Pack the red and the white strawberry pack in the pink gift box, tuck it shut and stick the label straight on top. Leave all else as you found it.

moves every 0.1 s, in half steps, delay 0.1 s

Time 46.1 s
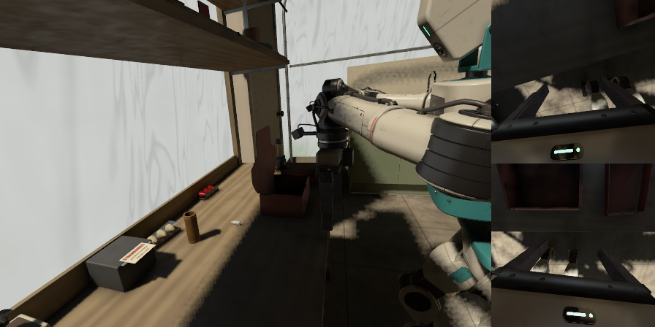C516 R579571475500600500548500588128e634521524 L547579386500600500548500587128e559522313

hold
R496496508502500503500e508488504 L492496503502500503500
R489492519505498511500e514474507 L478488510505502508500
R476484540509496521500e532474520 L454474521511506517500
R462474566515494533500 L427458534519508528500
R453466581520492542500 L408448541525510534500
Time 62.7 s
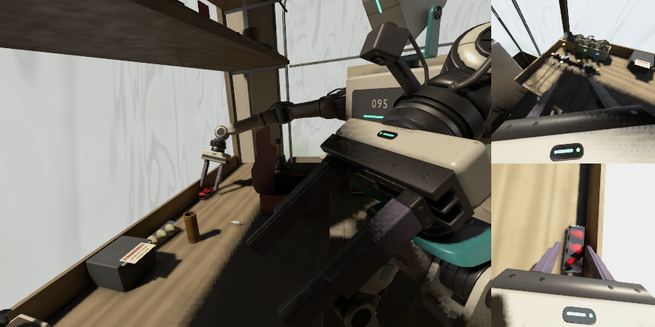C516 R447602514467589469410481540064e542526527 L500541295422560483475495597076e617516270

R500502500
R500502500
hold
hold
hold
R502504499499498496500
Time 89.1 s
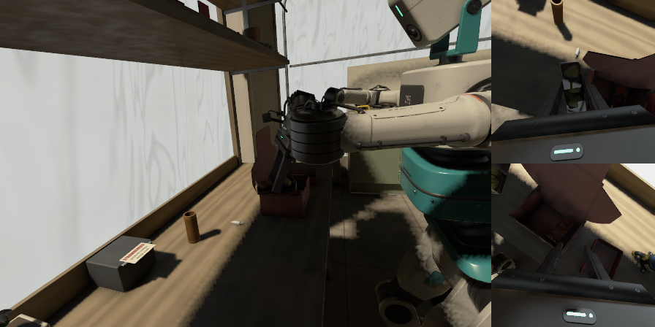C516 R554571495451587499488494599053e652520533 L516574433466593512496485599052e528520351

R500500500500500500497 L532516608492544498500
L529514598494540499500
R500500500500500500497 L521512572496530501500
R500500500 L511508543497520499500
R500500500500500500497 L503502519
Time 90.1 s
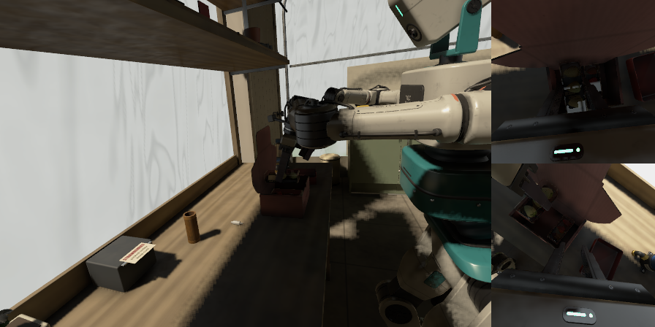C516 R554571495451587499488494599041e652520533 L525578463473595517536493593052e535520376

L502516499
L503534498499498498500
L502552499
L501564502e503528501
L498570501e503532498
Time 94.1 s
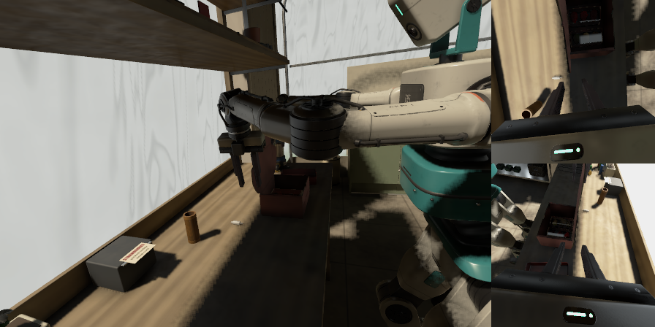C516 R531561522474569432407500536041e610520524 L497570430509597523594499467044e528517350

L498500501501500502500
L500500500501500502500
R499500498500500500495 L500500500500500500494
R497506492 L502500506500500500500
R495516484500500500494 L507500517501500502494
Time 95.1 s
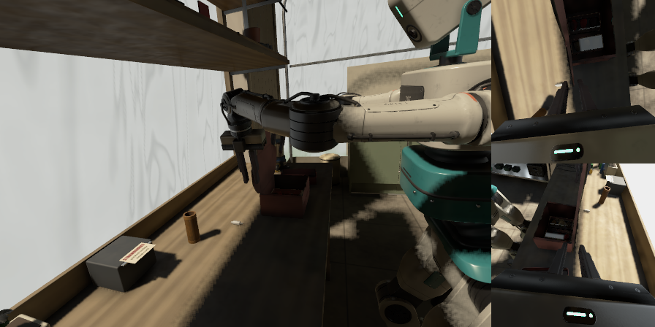C516 R529568515474568431407500536029e612523525 L499570438509597523593500464025e529516357

R492524477 L510502527500500500494
R496516486500500500494 L505502516
L502500506500500500494
R500500500500500500494
L500500500500500500497
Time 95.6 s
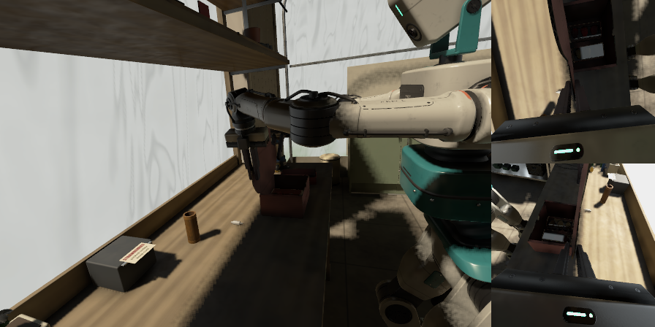C516 R527573510474568432407500536017e613526525 L502570444509597523593500464010e530515363

R499500498500500500497
R500500500 L500500500500500500497
R500500500500500500497
hold
R500500500
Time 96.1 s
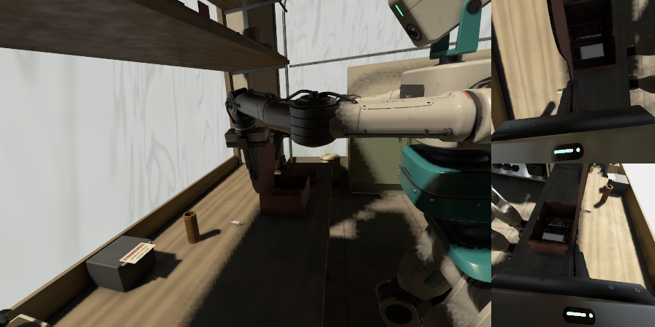C516 R527573510474568432407500536002e613526525 L502570444509597523593500464002e530515363

hold
R502500499500504500497 L502500499500496500504
R503500501500508500500 L503500498500492500500
R506500498500518500500 L506500498500482500500
R509500496500528500504 L509500499500472500500
R514500493500538500500 L515500497500462500500
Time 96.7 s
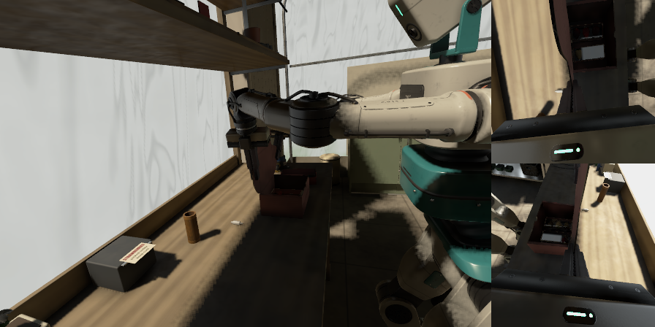C516 R527573509471568433408500540002e618526527 L502570444508597523595500469002e530515361

R517500489500548500500 L519500497500452500500
R516502487501554497500 L521500499500446500500
R516502485501554497500 L520500501500444500500
R515502483501554497500 L519500504500444500500
R512502482501554497500 L518500505500444500500
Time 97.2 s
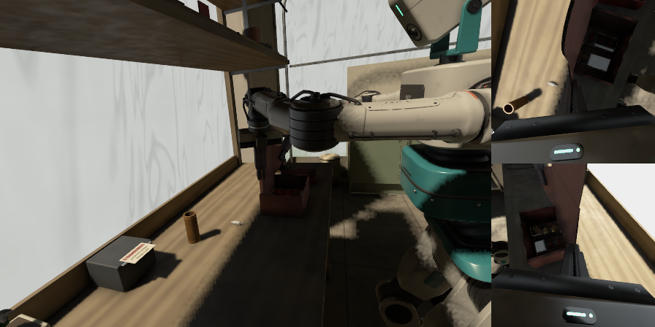C516 R531573507442568454438500578002e645524533 L507570444496597524599501516002e528516355

R510502482501550497500 L516498506499446498500e503484512
R507502481499546496500 L514498507499450498500
R504502481499546496500 L513500508500452500500
R502504482501546497500 L512500511500452500500
R501504480499548498500 L513500513500450500500
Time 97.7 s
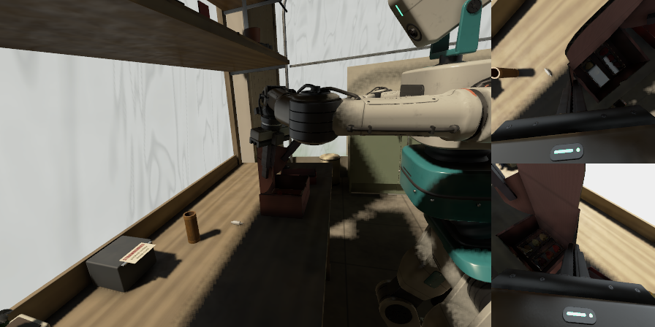C516 R534573501428568487482500598002e654522533 L512570446485597519580500561002e529513358

R500504481499550498500 L514500515500448500500
R497506481500550500500 L513500516501450502500
R498508482501544504500 L513502513504456507500
R502510484502536511500 L513506508506462513500e507490517
R507514488505524518500 L517510503510474519500
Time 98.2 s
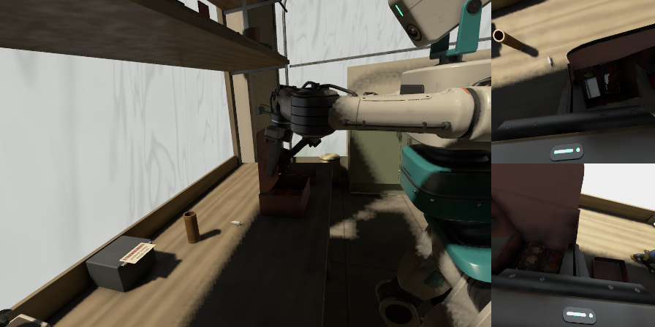C516 R534573496427565522528500596002e638527532 L515570449475596512544500590002e531512366

R511516491506514524500 L519512500512484526500
R513518494509506528500 L518514495511492528500
R511520495510502527500 L517516493511498528500
R512520497510502527500 L516518495511500528500
R511522498510502527500e506532491 L516520495511500528500
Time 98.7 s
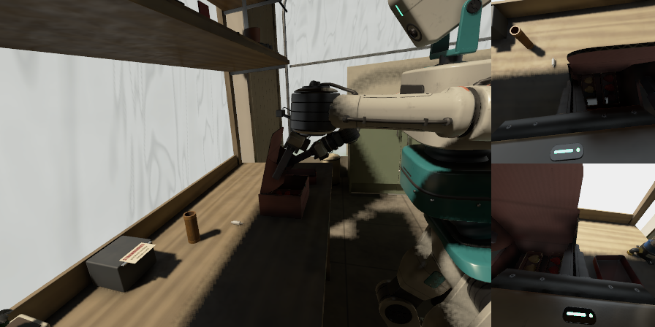C516 R537576493417543535540502592002e636537530 L520574449451586517531499595002e531511366

R509522499510500527500 L514520496510500529500
R509524499512500526500 L512520497510500529500
R508522497511502524500 L511520498510500527500e507512522
R506520498509502521500 L509518496511500524500e509512525
R504516499505500516500 L506512498507500517500
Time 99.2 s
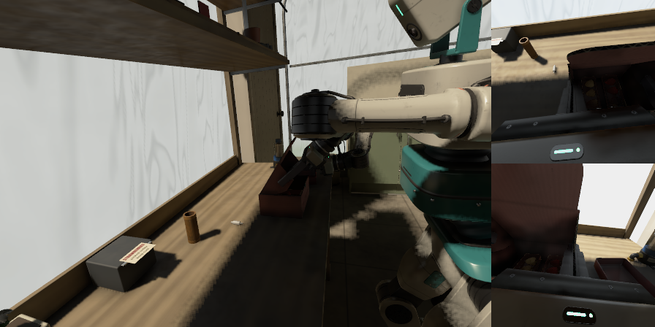C516 R539581493409517538539503592002e638547527 L523579448431568525531497595002e532515369

R503512501503500508500 L504508499505500511500
R500508500501502502500
hold
R498504501501500497500
hold
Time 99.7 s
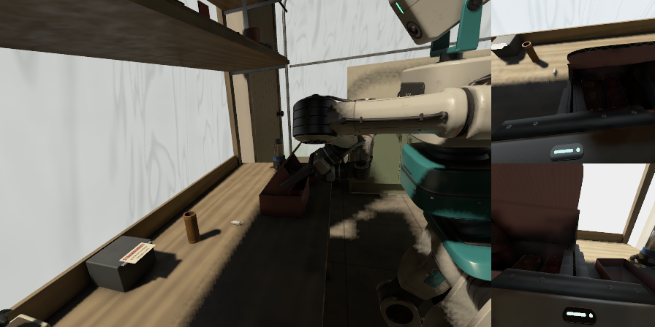C516 R540583492408505539540504592002e637550525 L525581447424559528532496595002e533517372

L500500500500500500520
hold
hold
hold
hold
hold
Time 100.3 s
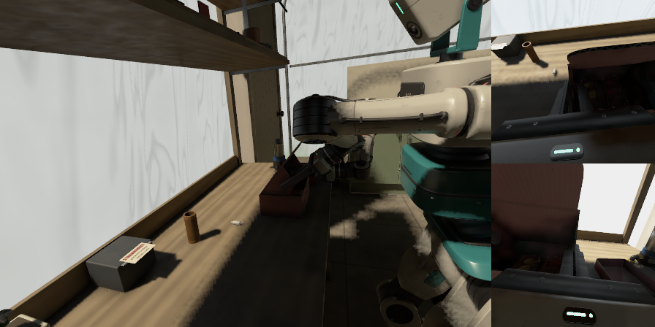C516 R540583492408504539539504592002e637550525 L525581447424558528532496595022e533517372

L500500500
L509492496
L522482490498502501500
L536470486497504499500
L546458482497506499503
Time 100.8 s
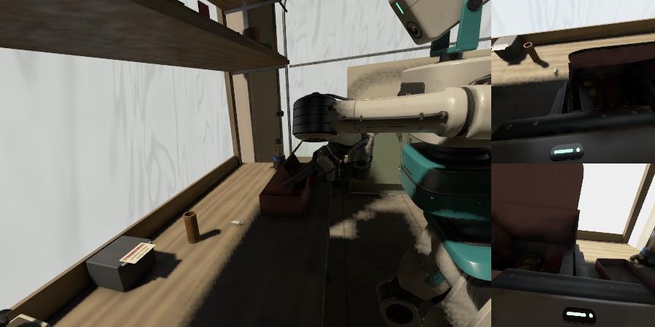C516 R540583492408504539539504592002e637550525 L528578446424558528533497594022e533516372

L548444475495512496500e496460486
L545428473493520493509e490446463
L537414473491532487500e482442426
L531406478488544482507e482440392
L526410488488550482500e488450386
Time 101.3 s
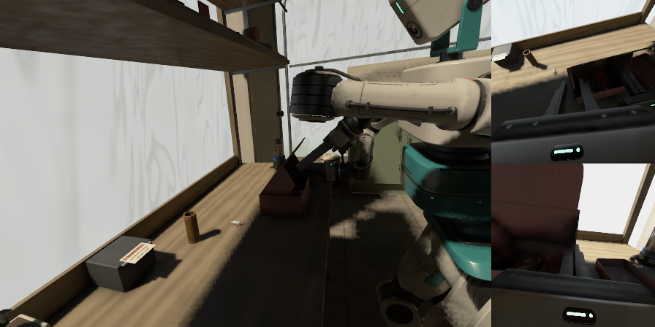C516 R540583492408504539539504592002e637550525 L540562440433564537548499588031e531505364

L524422501491554482506e497470397
L520434516490556485500e500486419
L516446525491556487506
L512460533491556489500
L508470538490556492505
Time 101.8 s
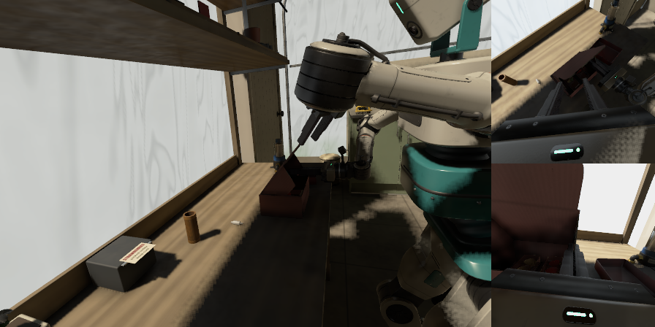C516 R540583492408504539539504592002e637550525 L546540442472578556587496549050e530498339

L506478542488556493500
L504486543488556496506
L499496546489556498500
L493500552487556499509
L481510565483552504500
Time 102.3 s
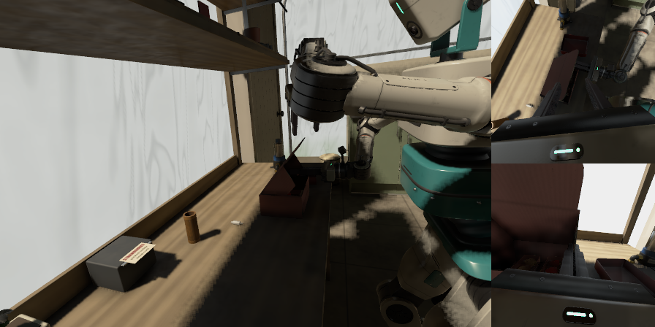C516 R540583492408504539539503592002e637550525 L547536454506585552600493499070e529502346

L467518581485546510509
L455528585485534514500
L448536577487524516500
L464544547492514513500
L488548518
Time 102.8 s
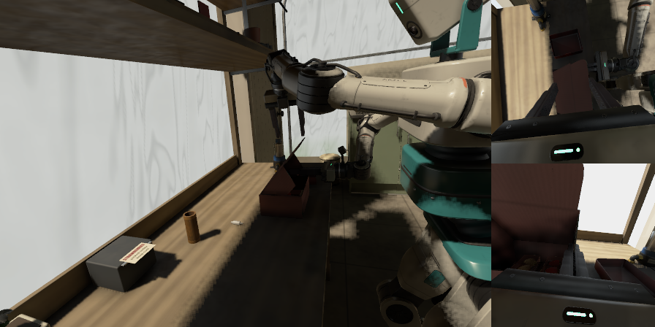C516 R540583492408504539539503592002e637550525 L539542472516592536594497466079e537502377

L502550499e489520490
L512550492e485518481
L514552493
L511554495
L502556499502500511500
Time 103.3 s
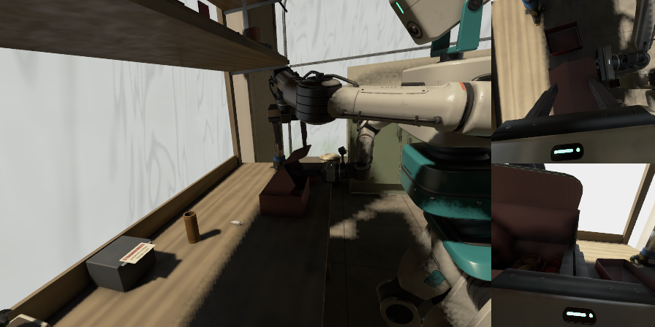C516 R540583492408504539539503592002e637550525 L541556473515593535593499464080e536507377

L494554502506500520500
L485552503507500517500
L477550505504500509500
L471548510497500495500
L469542511491500482500
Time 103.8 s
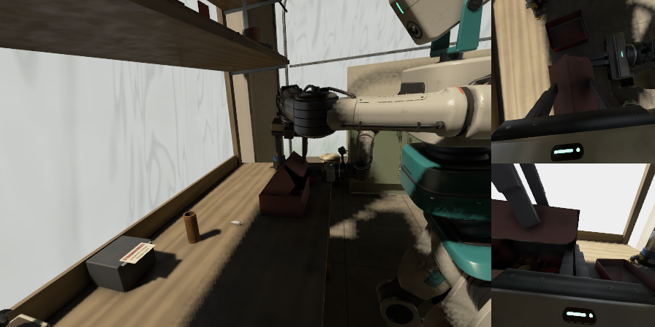C516 R540583492408504539539503592002e637550525 L538568474506592538593509464079e534514373

L471532510491498479500
L478524507492498481500
L486514504495500489500
L492508503
hold
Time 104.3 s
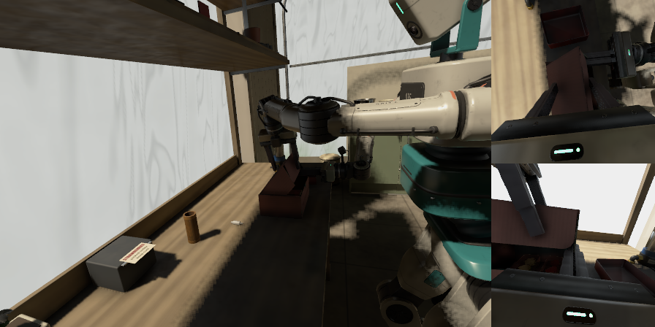C516 R540583492408504539539503592002e637550525 L534575476522592532593491464080e538519382

hold
L491504501500498500497
R500504500499500498522 L488506500
L491506501500500500500
hold
hold
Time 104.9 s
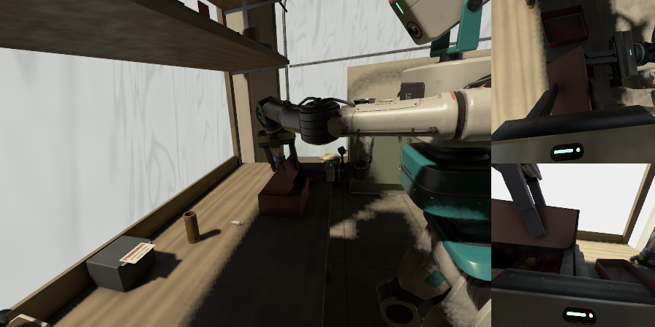C516 R540583492408504539539503592002e637550525 L533575476522592532593490464077e539519383

hold
hold
R503498501
R512498497499496498500
R525500491501492497500
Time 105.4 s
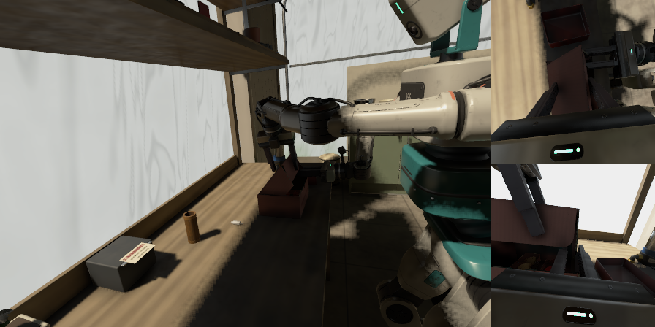C516 R540583492408505539539503592024e637550525 L533575476522592532593490464077e539519383

R540500484502484499500
R549498480502476499500 L500502500
R552496480502468499500 L502508499503500508500
R549496480500464500500 L508514497505500516503
R540500484500468500500 L511520495506500520500e481500464
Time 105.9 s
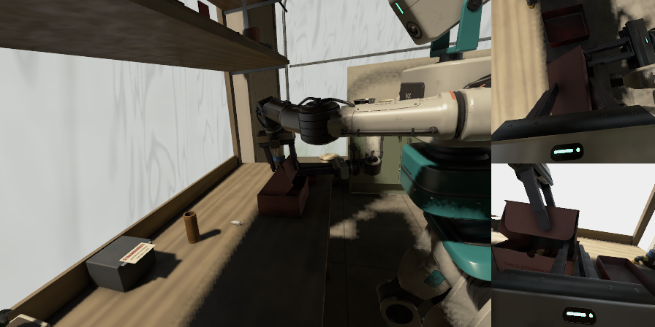C516 R551583488403506522522502598024e651541529 L533576476520592533593493464077e538519382

R527500490500478500500 L513524494507500522500e483498466
R513500494500488500500 L513526494507500522500e486500471
L511526495509500521503e488502474
L513526494505502511500e493504486
L516526495500502500504
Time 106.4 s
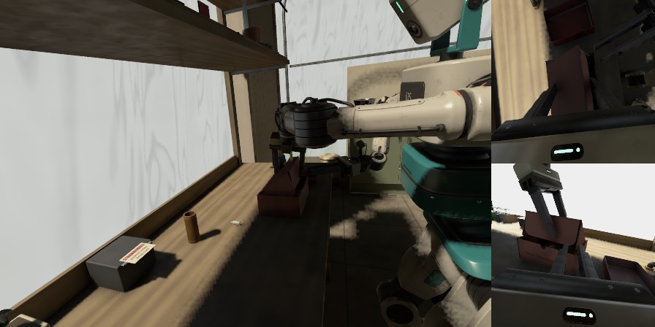C516 R558583485400507504504502600024e660532530 L535581475500592540592516465084e534519373

L517524493494500487500
L516520495490500478504
L513516494488500474500
L511516495489500472504
L508514497489500472500
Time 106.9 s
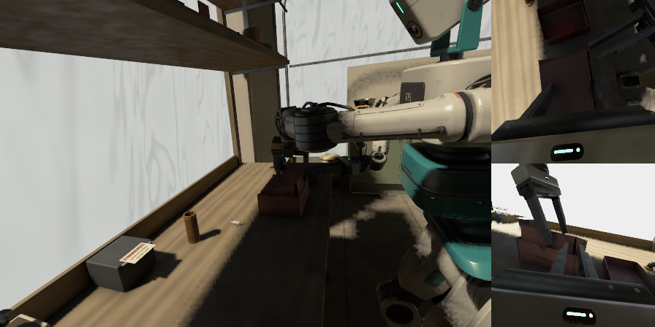C516 R558583485400507504504502600024e660532530 L538584474508593537593506464093e534522374

L506514498488500474500
L504514499490500478500
L504512499493500483500
L504510499495500489500
L506510498
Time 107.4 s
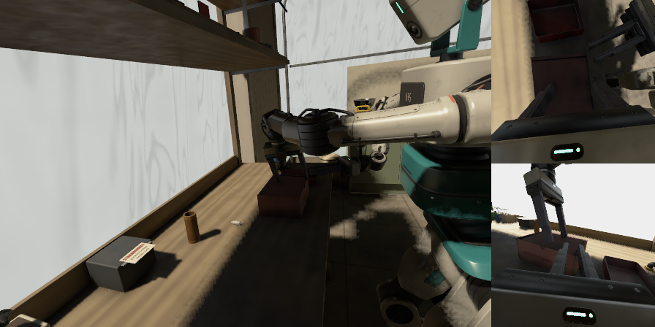C516 R558583485400507504504502600024e660532530 L539585474527592530592485464097e538525380

L506496498
L504478495498500497497
L490456485501500502500
L469446468504498509494e474464457
L442468440506496520500
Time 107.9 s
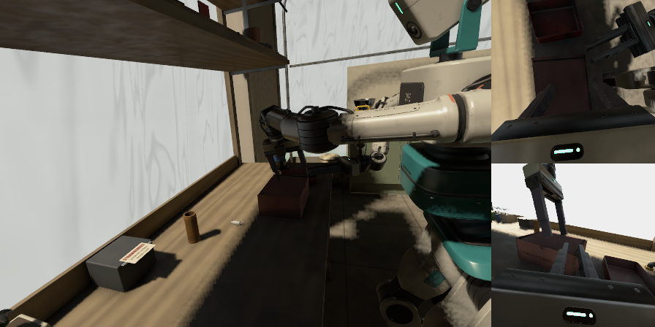C516 R558583485400507504504502600024e660532530 L538581472527592529592484464097e537523379

L420494418507496529494
L410506411507496533500
L409508409509496535494
L409510409508496538500e487492385
L408512410508498538494e496492392
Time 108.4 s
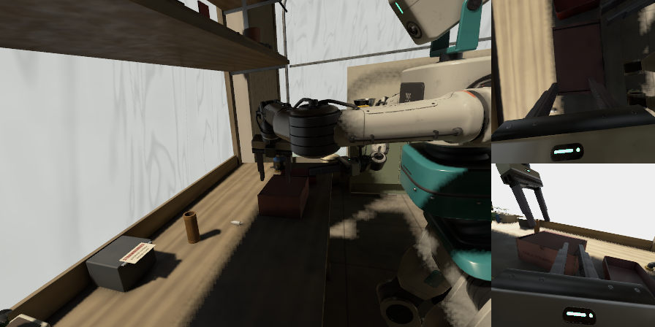C516 R558583485400507504504502600024e660532530 L517577451500593537594513468079e528519352

L406510411509496539500
L406512411509496539494
L409514412507496541500
L407512413509496542494
L409512412510496544500
